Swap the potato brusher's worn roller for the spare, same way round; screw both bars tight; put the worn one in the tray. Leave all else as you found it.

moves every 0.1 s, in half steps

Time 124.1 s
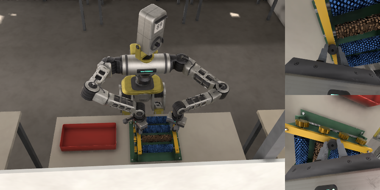C549 R506861489500600500435500576027e440777494 L561861493500600500405500530027e625805526

R497496501498386499500 L502496501500384500500e503502503
R497496501500386500500 L502496501500384500500
R497496501500384500500 L502496501500386500500
R497496501500384500500e496502501 L504496501500386500500
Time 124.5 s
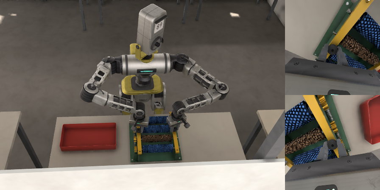C549 R506861489500600500400500503027e439779493 L561861493500600500414500449027e625806526

R497496501500386500500 L504496501500386500500
R499494502500386500500 L504496501500386500500e500498500
R499494502500386500500 L504496501500386500500
R499494502500410500500 L504496501500410500500
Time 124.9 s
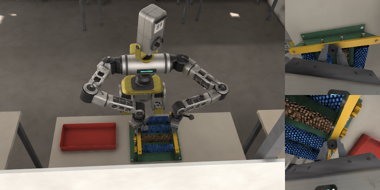C549 R506861489500600500431500428027e438781493 L560861493500600500479500402027e624807526

R499494502500456500500 L504496501500454500500
R499494502500488500500
hold
hold
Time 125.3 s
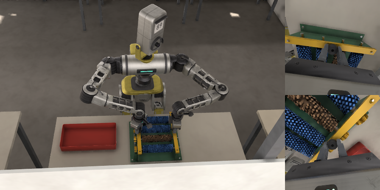C549 R506861489500600500446500416027e438781493 L560861493500600500499500400027e624808526

R499494502500500500512 L504496501500498500512
hold
hold
hold
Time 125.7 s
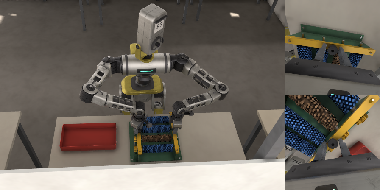C549 R506861490500600500446500416039e438781493 L561861493500600500500500400039e625807527

R500502500500524500500e502492501 L500500500500526500500
R500500500500568500500 L500500500500570500500
R500500500500600500500 L500500500500602500500
R500502500500612500500e502492501 L500500500500612500500
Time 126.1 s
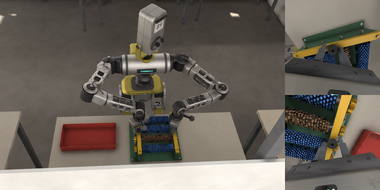C549 R505861490500600500411500455039e438780494 L561861493500600500448500414039e625807527

R500502500500614500500 L500500500500612500500
R500500500500614500500 L500500500500612500500
R500500500500612500500e501490503 L500500500500614500500e498488499
R500500500500612500500 L500500500500614500500
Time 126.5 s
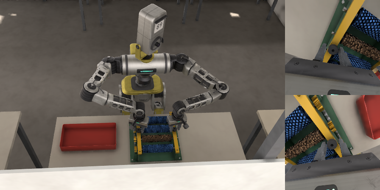C549 R505861490500600500407500536039e439778494 L561861493500600500402500481039e625806527

R500500500500612500500 L500500500500612500500
R500500500500614500500e506488502 L499502502500612500500
R500500500500614500500 L500500500500614500500
R500500500498612499500 L500500500500614500500
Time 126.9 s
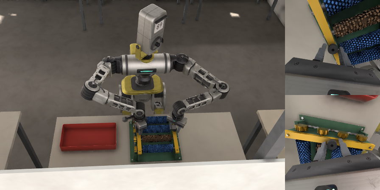C549 R506861490500600500464500593039e440776494 L561861493500600500420500560039e625805527

R500500500498612499500 L500500500501612498500e498488495
R500500500500614500500 L500500500500612500500
R500500500500614500500e506486502 L500500500500614500500
R500500500500612500500 L500500500500614500500
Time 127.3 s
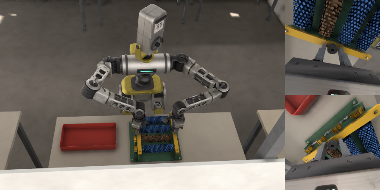C549 R506861490500600500545500589039e441774494 L561861493500600500491500600039e625803526

R500500500500612500500 L500500500500612500500
R500500500500614500500e508484503 L500500500500612500500
R500500500500614500500 L500500500500612500500
R500500500500612500500 L500500500500614500500
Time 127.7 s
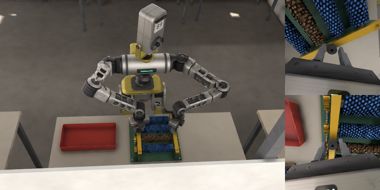C549 R505861490500600500597500526039e443771495 L561861493500600500567500574039e625802526

R500502500500612500500e507484505 L500502500500614500500e500492500
R500500500500612500500 L500500500500612500500
R500500500500612500500 L500500500500612500500
R500500500500614500500e513480505 L500500500500614500500
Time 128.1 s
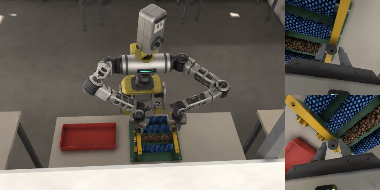C549 R505861490500600500584500446039e444768496 L561861493500600500600500500039e625801526

R500500500500588500500 L501500498500588500500
R500500500500544500500 L500500500499544502500
hold
R500500500 L500500500
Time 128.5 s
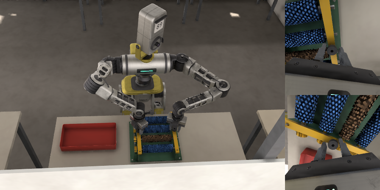C549 R505861490500600500564500424039e446766496 L561861493500600500595500470039e625801526

hold
R500500500500500500461 L500500500500500500461
hold
L500500500
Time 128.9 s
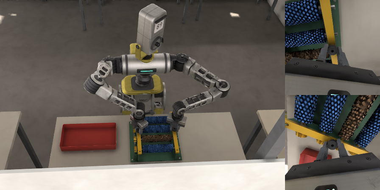C549 R506861489500600500564500424028e446766496 L561861493499600500595501470029e625801526

hold
R499500502500474500500 L503500499501474498500
R499500504500430500500 L503500499501430498500
R499500504500398500500 L503500499501398498500e502500501
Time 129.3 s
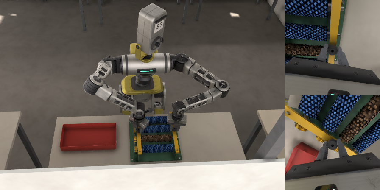C549 R506861489500600500586500448028e445767496 L561861493499600500600501502029e625801526

R499500504500388500500 L503498499499386497500
R499500504499386502500 L503498499501384498500
R499498504499384502500e492512497 L504498499501384498500
R499498504500384500500 L504498499501386498500
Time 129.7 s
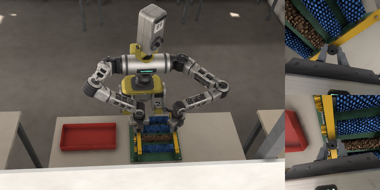C549 R506861489500600500596500529028e443771495 L560861493499600500566501575029e625802526

R497498503502386501500 L504498499501386498500e500500500
R497498503499386502500 L504498499501384498500
R497498503499384502500 L506498500501384498500
R497498503501384503500e496508499 L506498502501384498500
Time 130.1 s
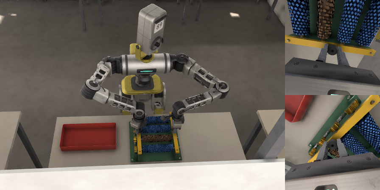C549 R506861489500600500543500590028e441774494 L560861493499600499488501599029e625803526

R497498503501386503500 L506498502501384498500
R497498501499386502500 L506498502503386499500e502496501
R497498501499386502500 L506496502503386499500
R497498501499386502500 L505496504502384501500
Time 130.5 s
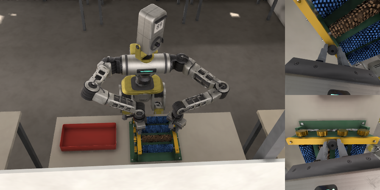C549 R506861489500600500462500593028e440776494 L560861493500600499419500558029e625803526

R497498501500386500500e496506501 L505496504502384501500
R497496501500384500500 L505496504502384501500
R497496501499384502500 L503496503502386501500
R499496502500386500500 L503496503502386501500e503500503
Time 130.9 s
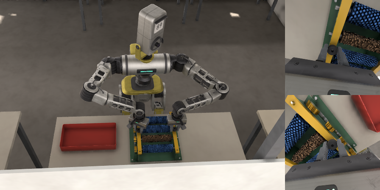C549 R506861489500600500406500533028e439778494 L561861493500600499402500478029e625806526

R499500502500388500500 L503496503502386501500
R499500502500388500500e494504500 L501500503503386499500
R499500502500386500500 L501500503500386500500
R499498502500386500500 L501500503500386500500
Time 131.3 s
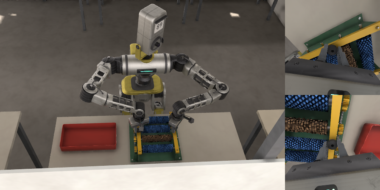C549 R506861489500600500412500452028e438780494 L561861493500600500451499413029e625806527

R499498502500386500500e498504499 L501500503500386500500
R500500500500412500500 L499500502501412498500
R499500502499456502500 L500498500500456500500
hold
